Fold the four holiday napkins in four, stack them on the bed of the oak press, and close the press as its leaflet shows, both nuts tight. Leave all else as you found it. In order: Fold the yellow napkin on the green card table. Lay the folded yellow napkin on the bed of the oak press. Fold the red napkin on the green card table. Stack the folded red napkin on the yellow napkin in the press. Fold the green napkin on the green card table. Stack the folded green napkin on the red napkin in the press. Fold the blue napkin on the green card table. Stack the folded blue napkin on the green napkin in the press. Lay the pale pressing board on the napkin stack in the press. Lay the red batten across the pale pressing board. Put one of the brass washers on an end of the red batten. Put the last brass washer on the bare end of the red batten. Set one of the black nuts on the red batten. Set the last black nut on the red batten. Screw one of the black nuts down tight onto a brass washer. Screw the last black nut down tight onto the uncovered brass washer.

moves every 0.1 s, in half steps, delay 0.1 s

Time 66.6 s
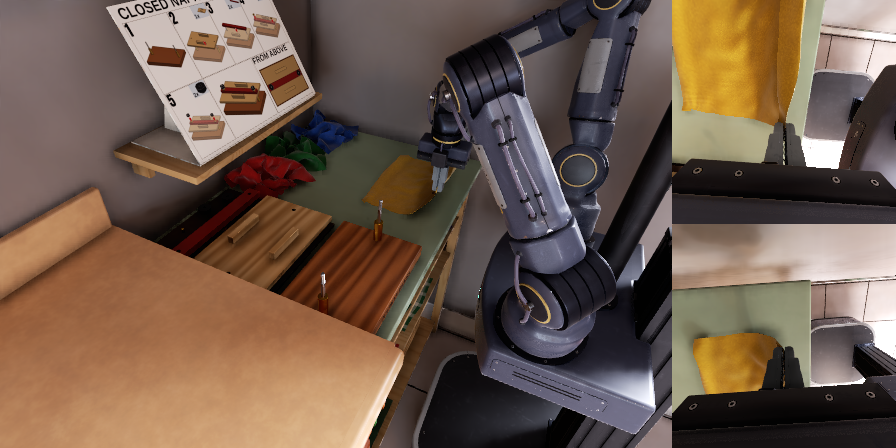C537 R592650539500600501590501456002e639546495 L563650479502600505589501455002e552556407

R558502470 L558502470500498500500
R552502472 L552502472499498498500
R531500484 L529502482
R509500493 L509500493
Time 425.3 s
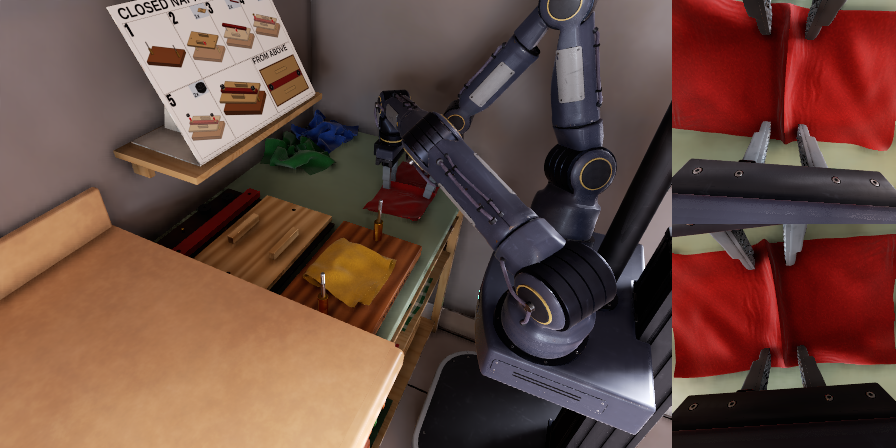C537 R565671507485599508544500590033e611547487 L539672518503600499456500410033e546600443

hold
hold
L502508496500502500500
R502502496500500500494 L502508496500502500494
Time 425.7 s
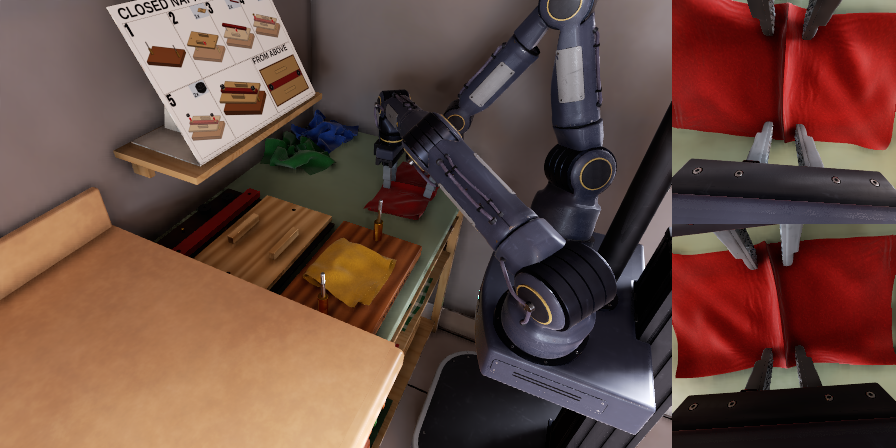C537 R565671507485599507544500590027e611547487 L539672518503600498456500410028e547600443

hold
hold
hold
R500504497500500500494 L503508498499500498494
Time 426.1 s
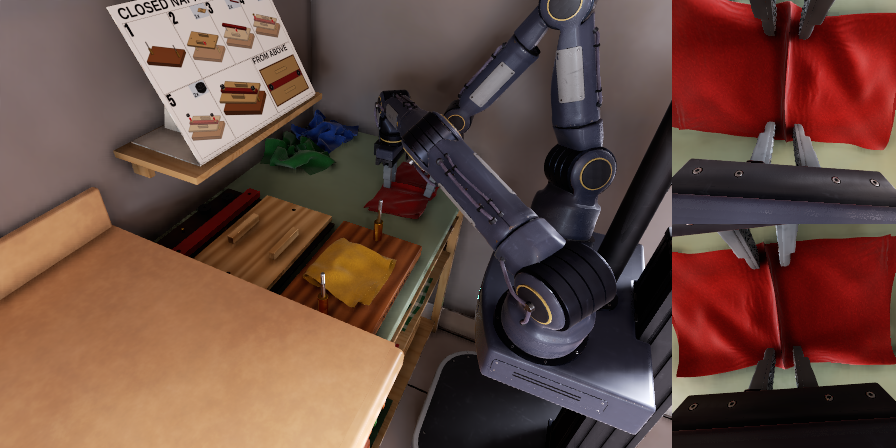C537 R565671507485599508544500590022e611546486 L539672518503600499456500410022e546600442

hold
hold
L503508498500500500500
R502502496500500500493 L503508498500500500493
hold
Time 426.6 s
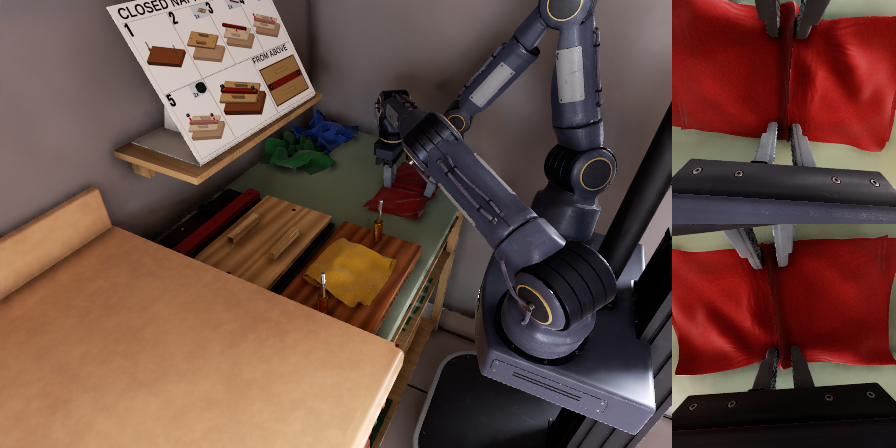C537 R565671507485599508544500590017e611546486 L539672518503600499456500410017e546600443

hold
hold
R502504499500500500497 L502508496499500498497
hold
